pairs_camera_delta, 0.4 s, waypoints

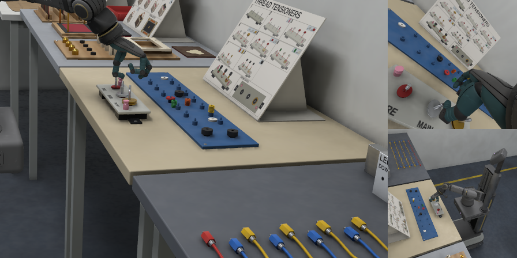R -157 -124 1624, -6 94 33, 99 0 17, 20, tips 14 16 90, 14 62 91, 6 36 61. Base. Camera 470, 8 -95 -31

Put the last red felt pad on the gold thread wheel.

position x=+91 y=-1 z=+39 rotation rx=+0.2 ry=-8.5 rz=-4.1 grip=-1 thumb thumb_x=+0 thumb_y=+0 thumb_z=+0 index index_x=+0 index_y=+0 index_z=+0 middle middle_x=+0 middle_y=+0 middle_z=+1 | base forward=+0 left=+0 turn_left=+0.0
